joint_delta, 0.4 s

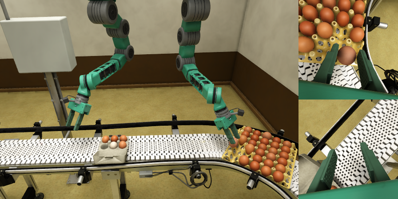R joints 26 -51 21 119 8 -60 -151, 302 -410 156, 50 -36 -79, -58 -81 1, 50. L joints 11 -23 3 110 -2 -71 -122, 393 389 108, 43 41 -81, 69 -73 0, 39. Torso joints 250. Base. Camera 1115 -31 775, -86 1 -50, 3 100 -3

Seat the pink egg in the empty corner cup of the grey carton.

L368432509559505504486496
